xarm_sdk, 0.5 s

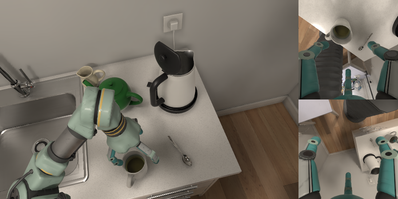R 382 17 470, 0 0 -100, 0 100 0, 142, tips 0 -82 147, 71 41 147, -71 41 147. L 242 428 180, 6 -25 -97, 86 50 -7, 107, tips 0 62 147, 53 -31 147, -53 -31 147. Camera 112 255 790, 41 33 -85, 54 -84 -7
right.set_servo_cartesian([382.1, 16.9, 469.5, -179.9, -0.2, 180.0])
right.set_gripper_position(850)
right.move_thumb(0.0, -81.8, 146.7)
right.move_index(70.7, 40.8, 146.7)
right.move_middle(-70.7, 40.8, 146.7)
left.set_servo_cartesian([242.2, 428.5, 179.8, -175.8, 14.2, 121.0])
left.set_gripper_position(643)
left.move_thumb(0.0, 62.0, 146.6)
left.move_index(53.3, -30.9, 147.0)
left.move_middle(-53.3, -30.9, 147.0)

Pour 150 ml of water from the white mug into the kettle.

right.set_servo_cartesian([382.5, 15.9, 469.3, -180.0, -0.1, 180.0])
left.set_servo_cartesian([219.2, 440.3, 137.6, -173.1, 15.3, 129.9])
left.set_gripper_position(646)
left.move_thumb(0.0, 61.9, 147.2)
left.move_index(53.7, -31.0, 147.0)
left.move_middle(-53.7, -31.0, 147.0)
